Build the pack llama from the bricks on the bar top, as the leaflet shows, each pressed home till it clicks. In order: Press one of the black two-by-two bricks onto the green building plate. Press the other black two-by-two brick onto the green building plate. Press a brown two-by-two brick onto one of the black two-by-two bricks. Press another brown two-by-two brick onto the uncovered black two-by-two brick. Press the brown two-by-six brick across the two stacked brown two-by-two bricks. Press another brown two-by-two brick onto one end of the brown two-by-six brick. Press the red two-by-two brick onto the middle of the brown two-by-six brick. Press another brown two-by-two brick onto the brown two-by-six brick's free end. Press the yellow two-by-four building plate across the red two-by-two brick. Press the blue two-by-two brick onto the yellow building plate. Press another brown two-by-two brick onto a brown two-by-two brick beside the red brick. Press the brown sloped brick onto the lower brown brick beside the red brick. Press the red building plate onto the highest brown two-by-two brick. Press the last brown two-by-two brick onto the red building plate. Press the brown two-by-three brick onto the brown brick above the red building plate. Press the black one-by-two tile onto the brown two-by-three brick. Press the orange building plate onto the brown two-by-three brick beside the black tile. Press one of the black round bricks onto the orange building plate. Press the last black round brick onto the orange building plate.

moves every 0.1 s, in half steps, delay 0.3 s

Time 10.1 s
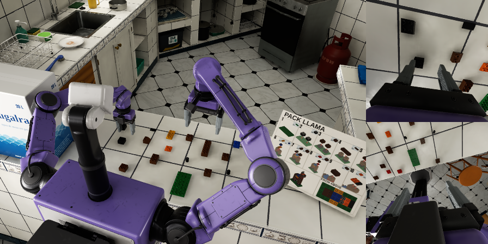C541 R520670443500600500594500465094e558651378 L436756532500600500596500471058e377676479

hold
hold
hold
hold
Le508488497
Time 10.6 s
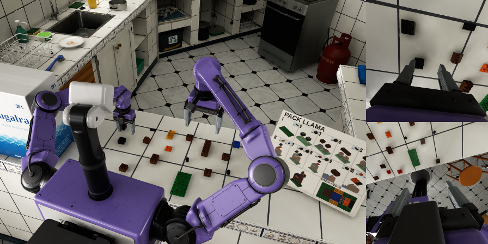C541 R520670444500600500594500466094e558651378 L436757533500600500596500472058e376676479

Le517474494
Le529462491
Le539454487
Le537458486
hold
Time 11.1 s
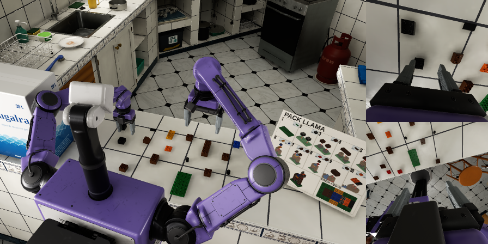C541 R520671444500600500594500466094e558651378 L436757533500600500596500472058e377675479

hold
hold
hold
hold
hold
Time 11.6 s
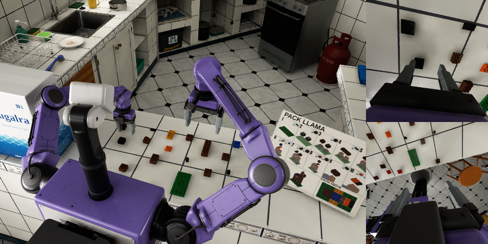C541 R521671444500600500594500466094e558651378 L436757533500600500596500472058e383668477

L487506491
L472514485
L459520479
L457520479
L468516484
L481510490
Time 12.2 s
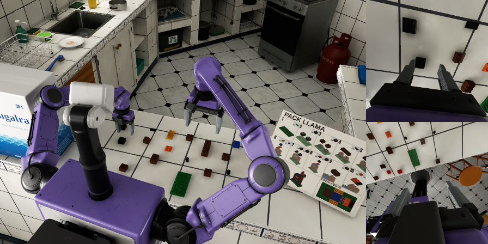C541 R521671444500600500594500466094e558651378 L434758532500600500596500472058e382668477

hold
hold
hold
hold
L498518502500498500488
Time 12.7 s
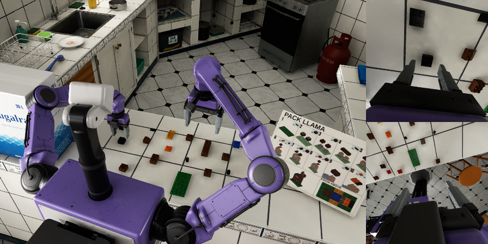C541 R520670444500600500594500466094e558651378 L429760530500600500596500472058e376668476

L498536502
L498552502
L500556502
L500542502
hold
hold
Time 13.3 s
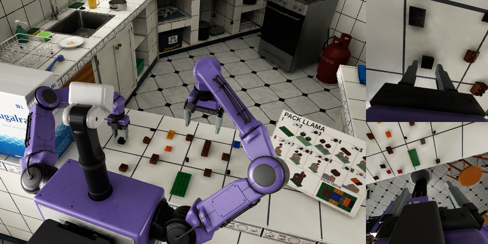C541 R520670444500600500594500466094e558651378 L428764530500600500596500472046e377670477

L500502498500500500460
L500500498500500500460
L500500498500500500460
L500500500
hold
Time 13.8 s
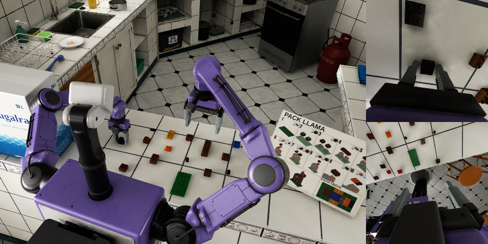C541 R520670444500600500594500466094e558651378 L428769530500600500596500472041e378672478

hold
L500480500
L502460498
L513440490
L528434479
L557446457e522460485
L583462438e541462487
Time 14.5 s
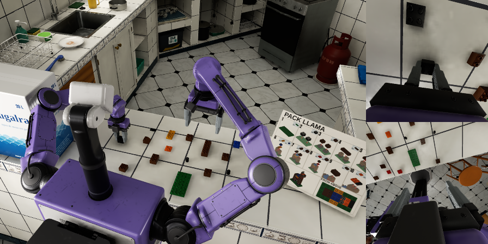C541 R520671444500600500594500466094e558651378 L429767530500600500596500472030e377671478

L605482421
L617494416
L618500412
L620502411
L618502410
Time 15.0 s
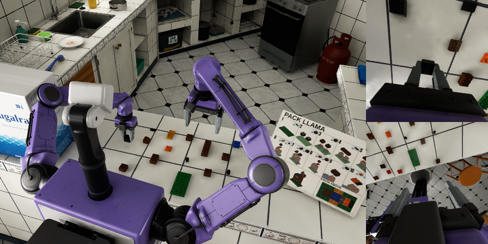C541 R520670444500600500594500466094e558651378 L441758521500600500596500472030e381665475

L620502409
L620502409
L620502411e591500483
L620502411
L620502409
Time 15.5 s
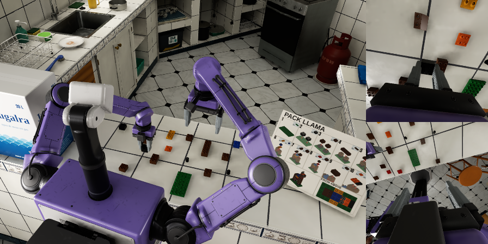C541 R520670444500600500594500466094e558651378 L464759504499600500596501473030e395663474

L620502409
L620502409
L616504412
L613506416
L594510428
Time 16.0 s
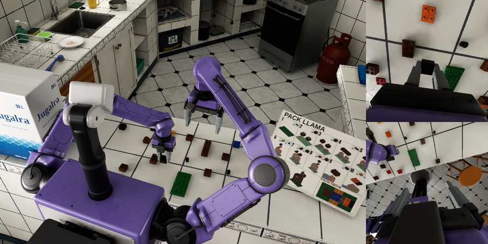C541 R520670444500600500594500466094e558651378 L486759487499600500596501473030e413664470

L572516445e561524469
L542514467
hold
hold
hold
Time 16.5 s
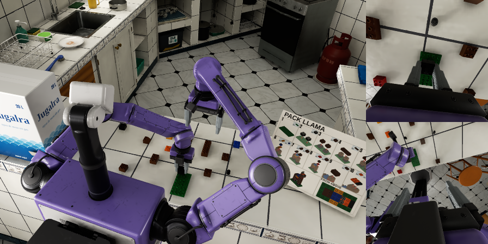C541 R521671444500600500594500466094e558651378 L505761474499600500596501473030e429669464

L500500500
hold
L500502500
L496510498500498500500
L492518499
L492526499
L494528499
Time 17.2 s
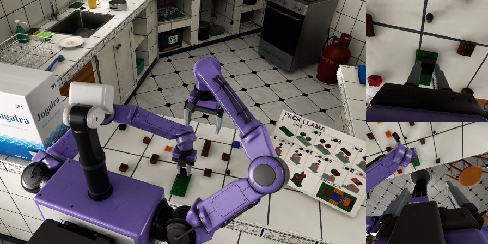C541 R520670444500600500594500466094e558651378 L507761472500600500596500473030e432670463

L498528498
L500524500
L500524500
L500524500
L500522500
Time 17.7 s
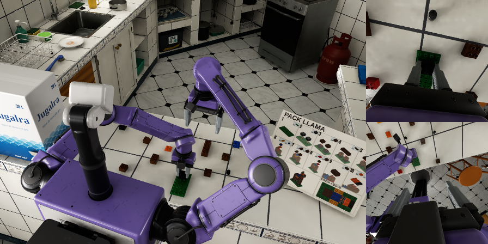C541 R520670444500600500594500466094e558651378 L506765472500600500596500473030e432672463

hold
L500508500
L500500500
L500498500
hold
